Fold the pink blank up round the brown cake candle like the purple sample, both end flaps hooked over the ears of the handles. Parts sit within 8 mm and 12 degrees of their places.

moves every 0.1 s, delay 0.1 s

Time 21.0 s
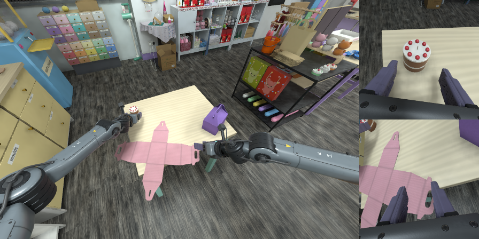C550 R523649333450571550586535537044e625578270 L424660395493556582600500509078e402595269

L499514521
L499511517
L499508511
L500505506
hold
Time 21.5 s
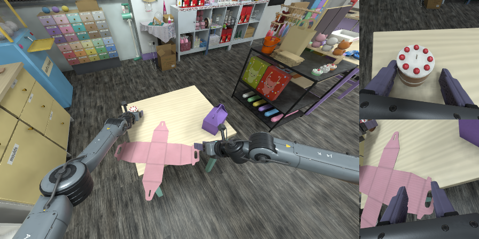C550 R523649333450571550586535537044e625578270 L423666404493556582600500508078e423600275

hold
hold
L496499502503499500500
L493498505505500500500
L493498506506500501500
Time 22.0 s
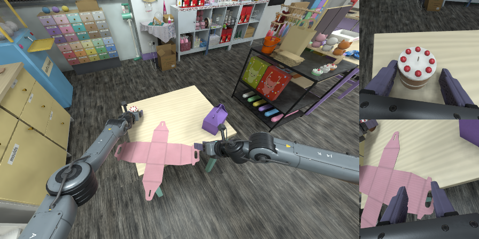C550 R523649333450571550586535537044e625578270 L422666405492554584600500509078e426601275

L496496507507500501500
hold
L500499501502500500500
hold
hold
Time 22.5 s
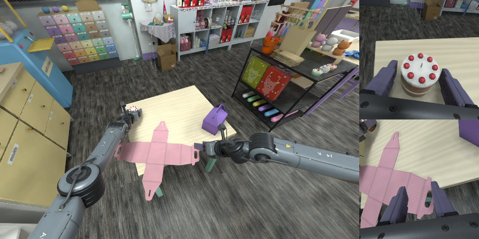C550 R523649333450571550586535537044e625578270 L420665407492547588600500509078e430604275

L500500500500500500478
hold
hold
L500500500
hold
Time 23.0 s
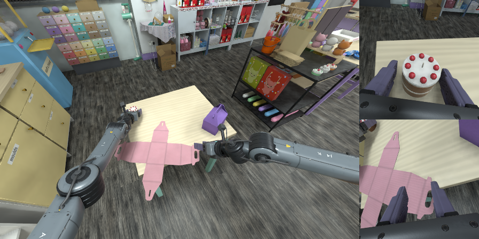C550 R523649333450571550586535537044e625578270 L420665407492547588600500509071e430604275

hold
hold
L500498500
L501496500
L501491498500501500500
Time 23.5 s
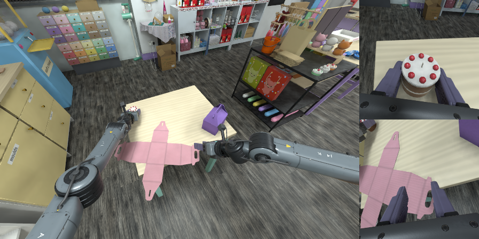C550 R523649333450571550586535537044e625578270 L420664407492547588600500509059e429604275

L504488494500503500500
L508485485500506500500
L514485477500509500500
L519487470500511500500
L522491467500512500500
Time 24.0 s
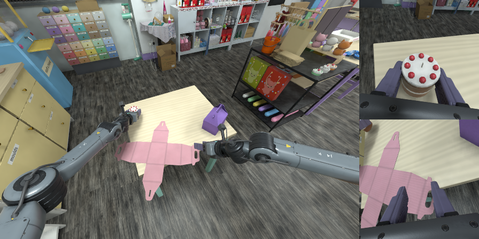C550 R523649333450571550586535537044e626578270 L425657399501547588600501499059e407598270

L523496465500513499500e466489482
L524500464500513499500
L524501463500513500500
L524502463500513500500
L523502464500513500500
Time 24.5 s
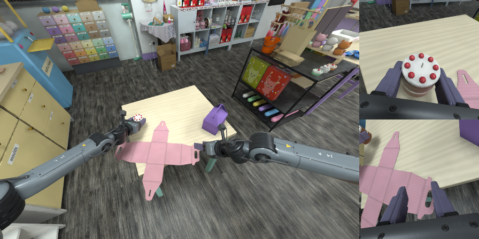C550 R523649333450571550586535537044e625578270 L438656378521547586597501475059e388593260

L523502464500513500500
L523501464500513499500
L523502463500513499500
L523502462500513500500
L523502463500513500500e491495491
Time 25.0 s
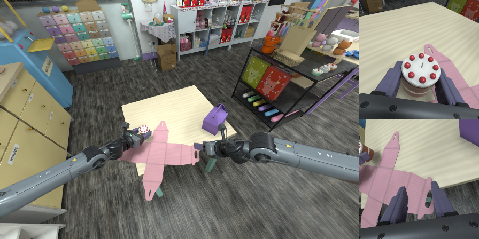C550 R523649333450571550586535537044e625578270 L451657358542547578588500452059e379592251

L522502463500513500500
L522501464500512500500
L521502466499511500500
L518501470500510500500
L512500479500508500500
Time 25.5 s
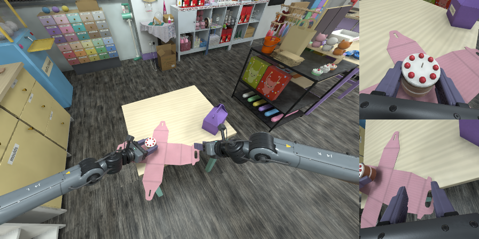C550 R523649333450571550586535537044e625578270 L463658338558548566575500434059e374590245

L507501488500504500500
L503500495500502500500
hold
hold
hold
L503502501
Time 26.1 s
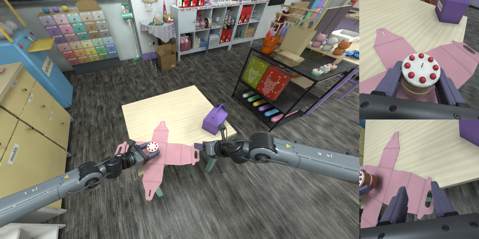C550 R523649333450571550586535537044e625578270 L466658333562548562571501429059e373590244

L506505502
L507508502
L506511502
L504511501
L501508500
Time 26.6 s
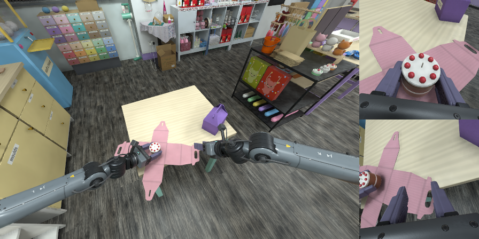C550 R523649333450571550586535537044e625578270 L469662334562547562571501429059e375593246

L500505500
hold
L500501500
hold
hold
L500501500500500500519
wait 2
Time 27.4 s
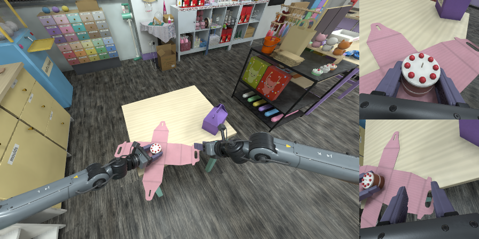C550 R523649333450571550586535537044e625578270 L469664334562547563571500429059e376594246

hold
hold
hold
hold
hold
R500500500499501500500 L499499499
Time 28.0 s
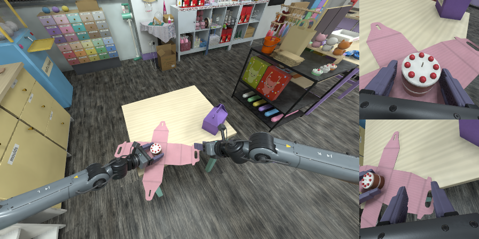C550 R523649333450571550586535537044e625578270 L469665334562547563571500429078e376594247

R500501500498501501500 L497497496
R501503499497500502500 L492494492
R502504498495500503500 L487490487
R502505497492500504500 L482487483499500500500
R502507498490501505500 L477485481
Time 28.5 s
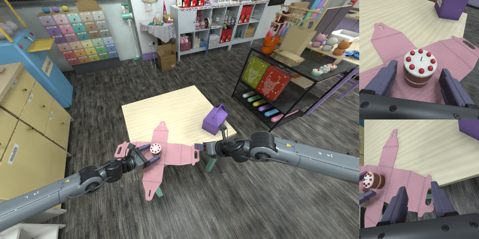C550 R524650332448572545585541533044e626579269 L465661329562547563571500429078e373592242

R502507498490501506500 L475486485496499499500e484484477
R503507497490500506500 L474490493491499497500e489484484
R503507497489500506500 L474492501487499497500e494485492
R503507498489501506500 L474495507484498497500
R502506498489501506500 L473496511483497496500
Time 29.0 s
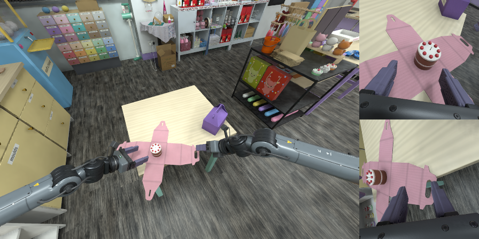C550 R525654330440574531580556522044e626580268 L450655325563554556572487432078e365584232

R502507498489500505500 L474496511482497496500
R503508498489500505500 L474496510482498497500
R503507498489501506500 L474496510483498497500
R502506498489501506500 L475496510483497496500
R502507498490500506500 L475496510483497497500
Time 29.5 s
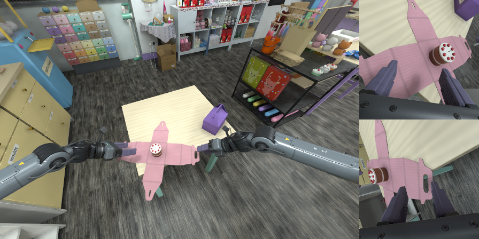C550 R527658329432572516573568508044e626582269 L436653330565566539573460445078e366579235

R502506498491500505500 L474496510483498497500
R502505498491501504500 L474495510483498496500
R501504499493501503500 L475497508482498497500
R501503499496500502500 L476501507482498497500
L477507505483497497500
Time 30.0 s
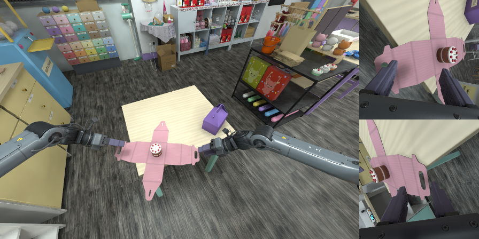C550 R528661328427568506567574496044e625585270 L421651335569571518572439466078e373575246

L478514501483497497500
L479518499483498496500
L480518499484498496500
L484514500487498498500
L489509500491498499500
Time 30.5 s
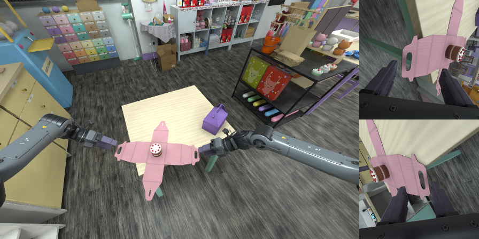C550 R528661328426567505567574496044e625585270 L409659335573568499568427491078e389579263

L493505500495499499500
hold
hold
hold
R498508501500500503500 L502508499500500498466
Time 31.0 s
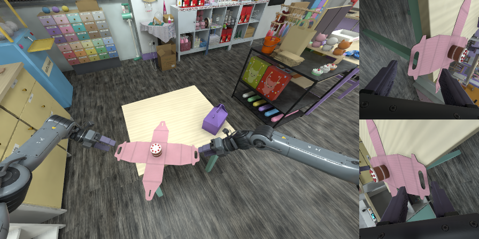C550 R528661328426567505567574496044e625585270 L407661335574567496567426496078e396584267

R495515501500500504500 L504515499500500497500
R491517499 L508518498500500498500
R489515501500500501500 L511515499500500499500
R487511502 L513510500
R486505501 L513505500
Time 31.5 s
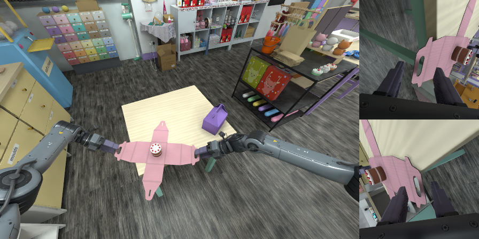C550 R523668329424564504564577496044e622590272 L411668335576565495564424496048e398590268

R488500501 L511501500
R492498500 L508498499
R496499500 L504498500
hold
hold
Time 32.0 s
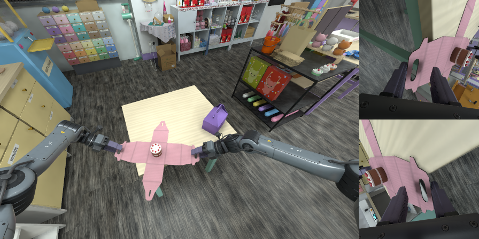C550 R519669329424564505564577496044e619591274 L416668335576565496565424496044e397588267

hold
R500495500500500500492e500493502 L501496500500500500492
R500491501e501492501 L501491500
R499489501 L501488500
R498488500 L501488500
R498487500500500500492 L502488499
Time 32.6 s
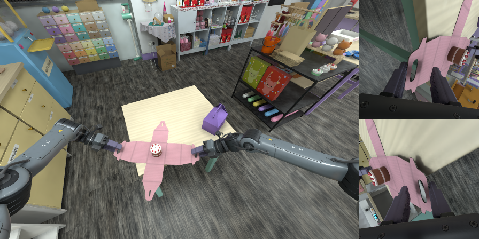C550 R519666329424564505564577496036e619589274 L416665335576565496565424496044e395586267

R498487500 L502487500500500500492
R500487501500500500492 L500486500
R501487500 L499486500500500500492
R498485500500500500492 L502485500
R494483501 L507484500500500500492
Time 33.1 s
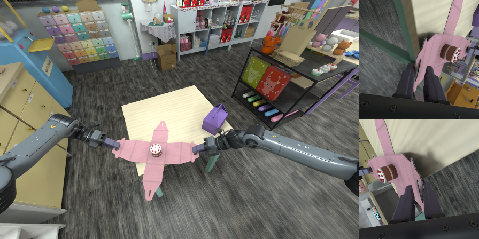C550 R518658329424564505564576496020e621586273 L416658335576565496565424496020e392580265

R492484501500500500495 L508484500
R491486500 L507486500500500499495
R492488500500500501497 L507488500
R494491501500500502500 L506491499499500498497
R497495501 L503495499
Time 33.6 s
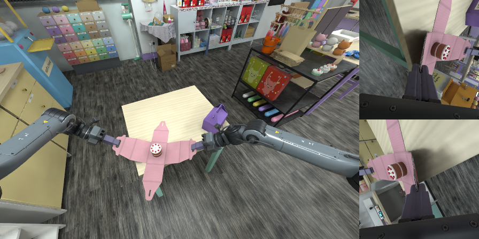C550 R514650329423564505564577496001e620583274 L420650335576564496564423496004e389575263

R499498500 L501498500
hold
hold
R498499501500500496500 L502499500500500504500
R496497501499500492500 L505498500501500508500
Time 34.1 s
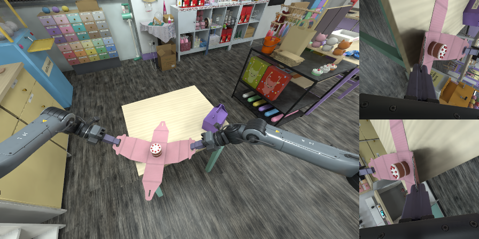C550 R513649329423563505563578496001e620583274 L421648335577563496563422497001e389575263

R493495501499500488500 L507495500501500513500
R491494500499500484500 L509493499501500516500
R489493500499500482500 L511493499501501518500
R488493501498500481500e465474524 L511493499500500518500
R487493501498500481500e459473522 L513492499500500518500e507485504
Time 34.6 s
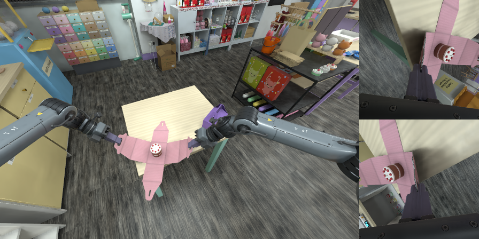C550 R510646330441580504580560495001e611575282 L424645334559581497581441495001e387566261

R486492501499500482500e456474520 L514492499501501518500e511485505
R484491501499500483500 L517491498501501517500
R481488501499500484500 L520488498500500516500
R478487501499500489500 L523487498500500511500
R474487501499500494500 L526487498500501506500
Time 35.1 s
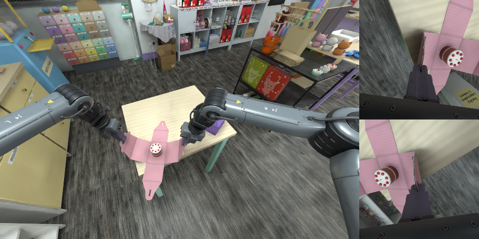C550 R502640330470595502595530494001e586561292 L432640334529596499595471495001e393557264

R471488501500501499500 L529489498499501501500
R469490502500501503500 L532490497499500496500
R469494502500500507500 L532493497499500492500
R469497502501500511500 L531497497499500489500
R473500501501500512500 L528500497499500488500
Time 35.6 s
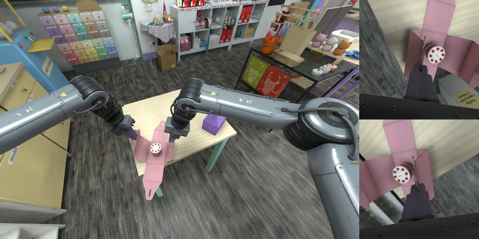C550 R487634331471596502595529494001e572558294 L448633333529596499595471495001e398554266

R477502502500501512500 L524503498499500488500
R483504501500501509500 L517504498499500491500
R491503501500500506500 L509503498499500493500
R500502500500500505500 L501502499499500495500
R507500499500501506500 L493501499499500495500
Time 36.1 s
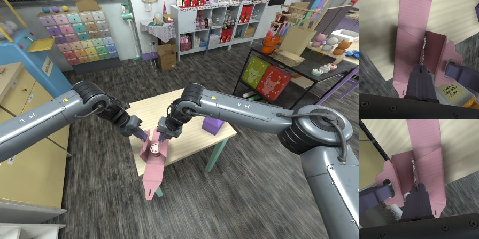C550 R476634332455589503589545495001e573564295 L458633333546589498589454495001e395560266

R517500499500501508500 L483500500499501492500
R525500498500500512500 L475500500499500488500
R532503497501500515500e557520484 L468502501498500485500
R537507497501501516500e559522478 L464506501498500483500
R538511497500501517500 L463511501499500483500
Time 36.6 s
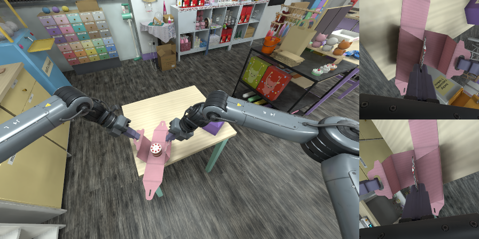C550 R486634331439579504579561496001e594571291 L448633333561579497579439495001e388565261

R536514497500500517500 L464515501499500484500
R531515497501500516500 L469516501499499485500
R525516497501501513500 L475516501499499487500
R517513498500501509500 L481513501499500491500
R511509499500501506500 L488510501500499494500
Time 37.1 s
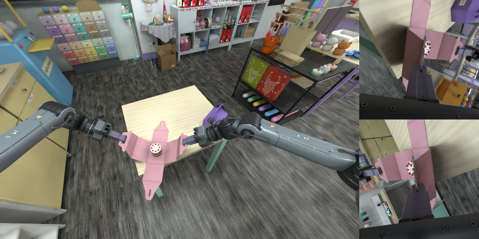C550 R504640330419558505558581497001e617584277 L430639334581558495558418497001e387573261

R505505500 L494505501500499497500
L497502500
hold
hold
R500500500500500500540 L500501500500499500517
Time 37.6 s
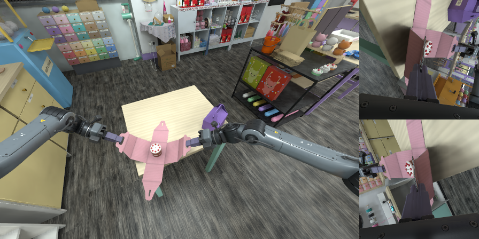C550 R507642330416554505553584497001e620586274 L427642334584553495553415497001e388575262

R499499500500500500540
R498499500500501500540
R498498500500501500540 L500500501
R498497500500500500540 L497498501
R497496501500500499540 L493496501
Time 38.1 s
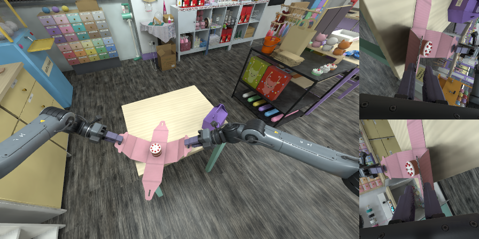C550 R507642330416554506553584497028e620586274 L427642334584553495553415498018e388576262

R495495501499500499540 L488494501
R495493500500500499540 L484493501500500499500
R495493500500500499540 L482499502500500497500
R495493500500500499538 L483509501500500495500
R495494501500500498500 L488518500500501493500
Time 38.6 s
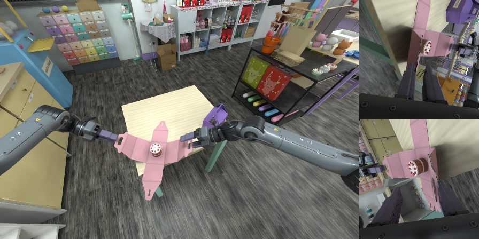C550 R505638330417555505555583496070e618585276 L420640335586552495552414498018e389575263

R495494500 L493522501500500492500
R496494500500500499500 L503523500499500493500
R497495500 L512521499499500495500
R498497501 L520517499500500496500
R498498501500500499500 L523512499
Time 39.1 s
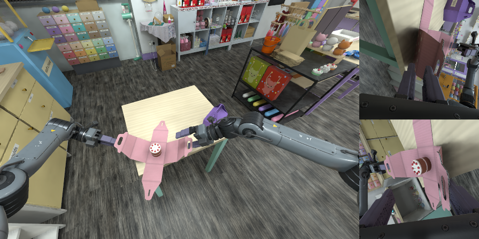C550 R502635330418557505557582496094e617583277 L419651335591540494540409498018e395588266

L518507499500500499500
L510503500
L505501500
hold
hold
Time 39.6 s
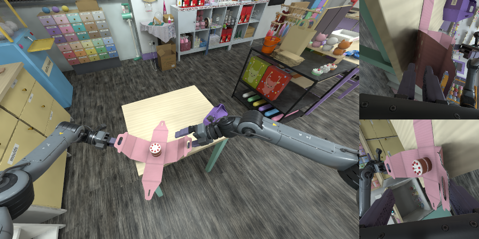C550 R502635330419558505558582496094e616582278 L427655334592538494538408498018e395590265

hold
R494497500500500496500 L503494500
R488494501499500492500 L507489500
R485492502499500491500 L509486500
R484491501499500490500 L512486500
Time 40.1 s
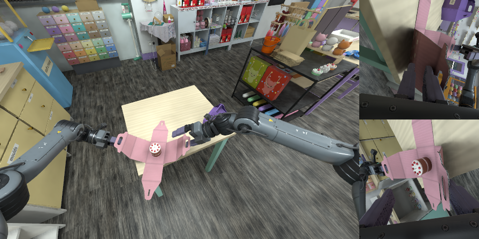C550 R498633330423564505564577496094e613580280 L429652334592538494538408498018e393588265

R482490501499500489500e474478516 L515488499e496494498
R480489501500500490500 L516489499
R479490502500500492500 L516490499
R479493502499500493500 L515492499
R479495501500500494500 L515494499
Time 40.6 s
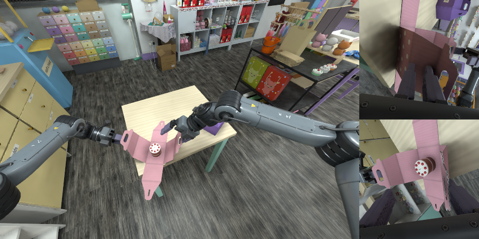C550 R488628331436576504576564495094e598570289 L438645334592538494538408498018e390585263

R480496501500500495500 L516494499
R481498501500500496500 L516495498
R479498502500500496500 L516496499500500501500
R477499502500500495500 L515497499500500502500
R476499502500500496500 L515497499501500503500
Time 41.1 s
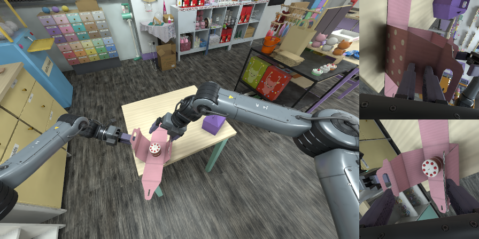C550 R476626332443582504582557495094e583565293 L447643333592539494539408498018e388586261

R477501501500500497500 L515499499
R479501501500500497500 L515500499500500502500
R482501501500501497500 L513500499500500502500
R485502501500501495500 L509500499500500502500
R490504501499500490500 L504501499
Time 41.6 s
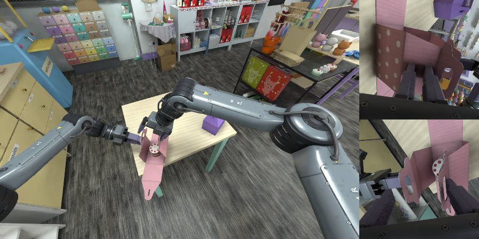C550 R465627333449586503586551494094e567563295 L454642333590543495543410497018e387587260

R495506501499500485500
R499507500499500483500
R501506499499500483500
R501503499500500489500
R500501500
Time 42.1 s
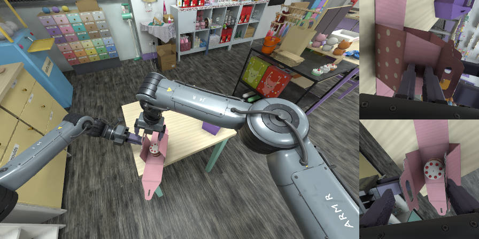C550 R463629333475597502597525494094e544556291 L455642333590544495544410497018e387588260

R502501501500500500500 L502500500
hold
R499500500
hold
hold
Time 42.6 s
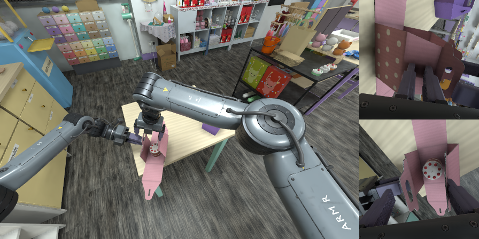C550 R463630333476597502597524494094e541555291 L455642333590544495544410498018e387588260

R499500499
hold
hold
hold
R502504500499500492460e476492490
R506507500498500485460e456490481
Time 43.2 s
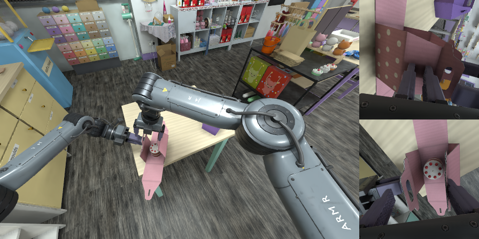C550 R463630333478597501597522493094e541555291 L455642333590544495544410498018e387588260

R505505500499500485460e457494479
R506504500500500488460e466497482
R506502500500500492460
R504501500500500496490 L500501500
R502501500500500498490 L496500501
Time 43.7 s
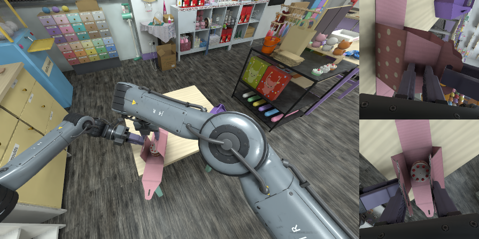C550 R466632332499600500600501494041e522552281 L455642333590544494544410498018e387588260

R501500500500500499490 L492499500
R500500500500500500490 L486500497502500501500
R500500500500500500490 L481502493505500502500
R500500500500500500490 L480505486509501504500
R499500500500500500490 L482507479513502506500
